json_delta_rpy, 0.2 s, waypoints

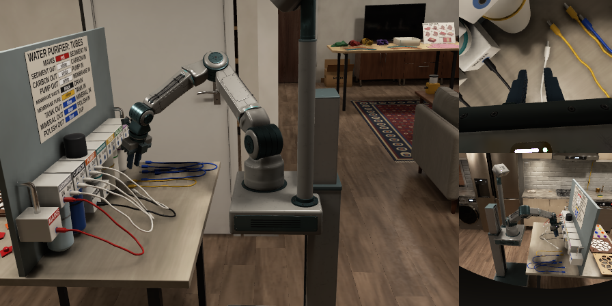R 565 -74 144, 30 -19 -94, -55 -83 0, 24. Base. Camera 22 1564 768, 10 -94 -33, -100 -9 -4

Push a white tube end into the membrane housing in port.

{"arm": {"position": {"x": 1.5, "y": -25.2, "z": -48.1}, "rotation": {"roll": 0.0, "pitch": 0.0, "yaw": -7.5}}, "base": {"forward": -0.1, "left": 0.0, "turn_left": 0.0}}
